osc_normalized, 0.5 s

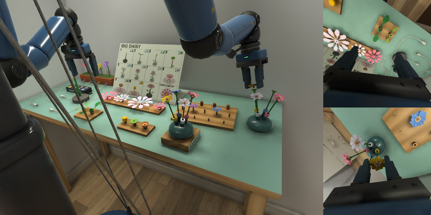R 537 -370 162, -17 -25 -95, 44 85 -30, 37. L 330 292 211, 10 3 -99, -29 96 0, 94. Base. Camera -201 -403 455, 75 45 -48, 48 -87 -7

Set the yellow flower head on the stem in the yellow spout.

[-0.008, -0.011, -0.043, 0.000, 0.000, 0.000, 0.24, 0.000, 0.000, 0.000, 0.000, 0.000, 0.000, -1.00, 0.000, 0.000, 0.000]
